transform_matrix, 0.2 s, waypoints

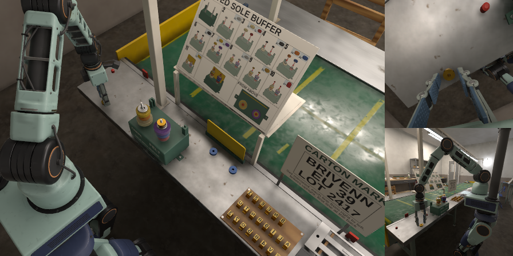R 376 355 40, 0 0 -100, -27 -96 0, 43. Base. Camera 36 -508 1060, 40 41 -82, 72 -70 0
matrix: 0.962 -0.272 -0.002 0.376 -0.272 -0.962 0.004 0.355 -0.004 -0.004 -1.000 0.040; gripper: 0.043
base: 0.000 0.000 0.000

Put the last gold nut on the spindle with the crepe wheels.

matrix: 0.958 -0.286 0.003 0.376 -0.286 -0.958 0.005 0.355 0.001 -0.005 -1.000 0.037
base: 0.001 -0.001 0.000
